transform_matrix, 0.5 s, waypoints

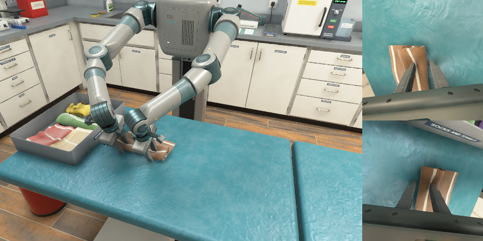R 654 -84 22, -39 0 -92, -92 -1 39, 39. L 657 59 23, -39 0 -92, 92 0 -39, 41. Base. Camera 1352 409 724, -79 -25 -56, -32 95 3
right matrix: 0.008 -0.921 -0.388 0.654 -1.000 -0.007 -0.005 -0.084 0.002 0.388 -0.921 0.022; gripper: 0.039
left matrix: -0.003 0.920 -0.391 0.657 1.000 0.003 -0.001 0.059 0.000 -0.391 -0.920 0.023; gripper: 0.041
base: 0.000 0.000 0.000

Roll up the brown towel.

right matrix: 0.008 -0.920 -0.392 0.654 -1.000 -0.006 -0.006 -0.084 0.003 0.392 -0.920 0.020; gripper: 0.027
left matrix: -0.003 0.919 -0.393 0.657 1.000 0.002 -0.002 0.060 -0.001 -0.393 -0.919 0.021; gripper: 0.029
